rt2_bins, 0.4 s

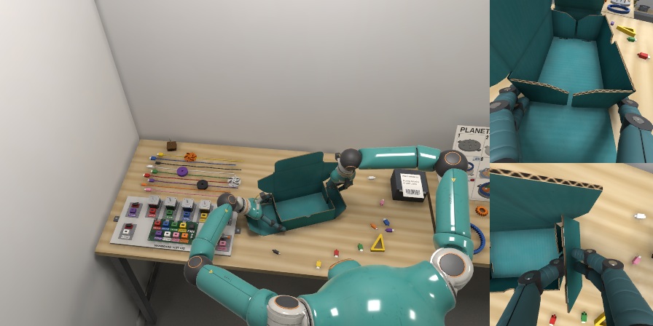R 535 -145 126, 26 -4 -97, -5 -100 3, 0, tips 0 -8 146, 12 8 147, -12 9 146. L 543 94 34, -2 -80 -59, -100 0 3, 126, tips 0 76 145, 12 -79 144, -12 -73 146. Base. Camera -320 407 1406, 63 -15 -76, -26 -96 -3

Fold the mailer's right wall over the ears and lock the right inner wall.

0 129 146 130 111 128 123 255 128 121 132 128 133 130 128 134 130 128 128 128 128 128 128 6 128 128 128 128 127 128 128 127 128 128 128 128
